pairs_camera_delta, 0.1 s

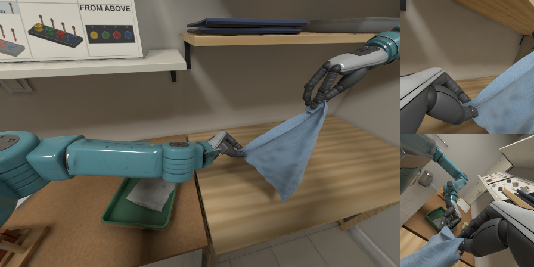R 288 -76 337, -29 76 58, -96 -20 -21, 0, tips 13 41 124, 22 48 125, 2 48 125. L 128 57 410, 83 42 36, -2 67 -74, 0, tips 15 -39 125, 17 -52 126, 6 -45 62. Base. Head -12 38. Camera 552, 0 -79 -62

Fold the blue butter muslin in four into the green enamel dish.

R: position x=+10 y=+8 z=+14 rotation rx=+0.3 ry=+1.0 rz=+1.5 thumb thumb_x=+5 thumb_y=+31 thumb_z=-15 index index_x=-3 index_y=-20 index_z=-10 middle middle_x=+3 middle_y=-10 middle_z=-5 | L: position x=-17 y=-15 z=-15 rotation rx=+1.5 ry=-4.8 rz=+3.8 grip=+1 thumb thumb_x=+4 thumb_y=-31 thumb_z=-15 index index_x=+7 index_y=+31 index_z=-17 middle middle_x=+0 middle_y=+0 middle_z=+1 | base forward=+0 left=+0 turn_left=+0.0 | head pan=-0.1 tilt=+0.0
